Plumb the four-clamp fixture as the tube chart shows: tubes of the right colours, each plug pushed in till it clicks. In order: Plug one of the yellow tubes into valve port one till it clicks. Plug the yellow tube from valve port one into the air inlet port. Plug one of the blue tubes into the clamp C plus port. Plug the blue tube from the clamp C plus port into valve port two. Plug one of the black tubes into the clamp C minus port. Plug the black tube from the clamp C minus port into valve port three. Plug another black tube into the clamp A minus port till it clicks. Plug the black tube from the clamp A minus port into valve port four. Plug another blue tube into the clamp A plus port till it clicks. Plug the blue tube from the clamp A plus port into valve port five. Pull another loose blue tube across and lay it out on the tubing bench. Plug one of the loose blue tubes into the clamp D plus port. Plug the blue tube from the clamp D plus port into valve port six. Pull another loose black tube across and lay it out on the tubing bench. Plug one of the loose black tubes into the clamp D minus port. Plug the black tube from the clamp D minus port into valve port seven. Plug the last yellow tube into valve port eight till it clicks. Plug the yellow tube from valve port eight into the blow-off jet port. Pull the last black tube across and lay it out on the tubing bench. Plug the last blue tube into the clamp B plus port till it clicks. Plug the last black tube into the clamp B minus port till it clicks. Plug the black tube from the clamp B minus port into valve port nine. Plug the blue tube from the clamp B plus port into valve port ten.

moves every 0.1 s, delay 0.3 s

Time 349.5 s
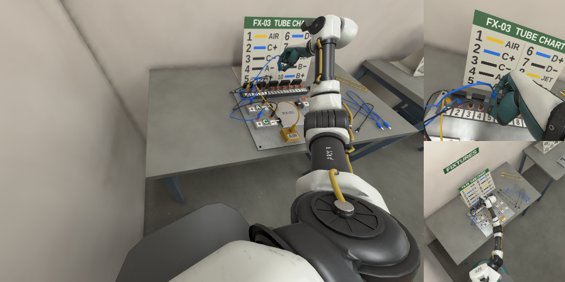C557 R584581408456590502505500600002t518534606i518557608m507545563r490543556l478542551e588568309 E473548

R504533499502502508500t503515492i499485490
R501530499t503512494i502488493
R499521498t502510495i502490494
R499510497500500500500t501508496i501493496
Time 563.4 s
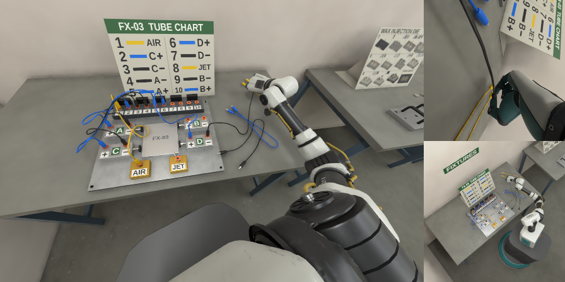C557 R565607407530561573408501538001t517534606i518557608m507543563r490541557l479540552e595589289 E473548

R511453496500509500500
R510463496500510500500
R508476497500508500500
R504487498
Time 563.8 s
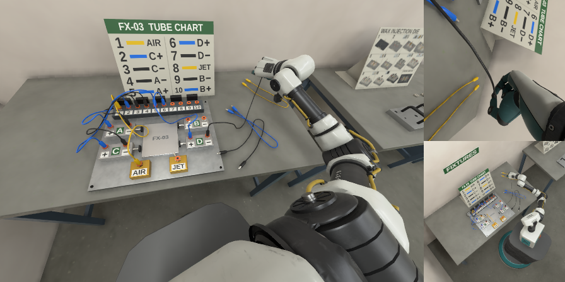C557 R568587406533561572409501542002t517534606i518557608m507545563r490542556l478541551e602576291 E473548

hold
hold
hold
B500502500
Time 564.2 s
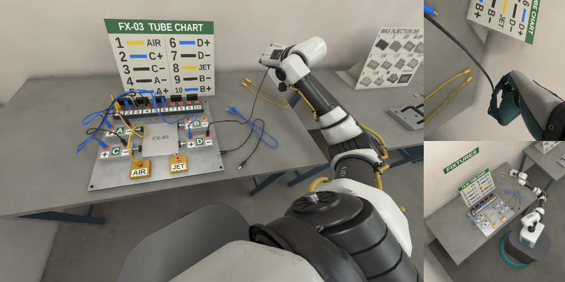C557 R572576405540561568414500551002t517534606i518557608m507545563r490543556l478542550e603572293 E473548

B502506500
B504513500
B505520500
B507527500
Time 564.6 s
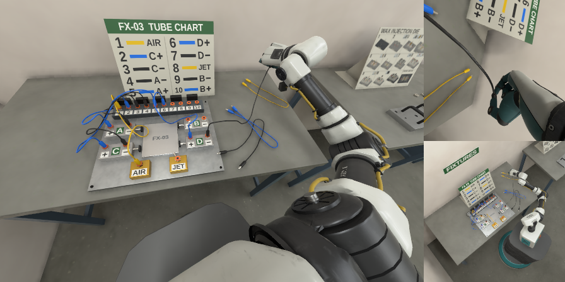C557 R572576405540561568414500551002t517534606i518557608m507545563r490543556l478542550e602572293 E473548

B509533500
B511540500
B512545500
B514550500
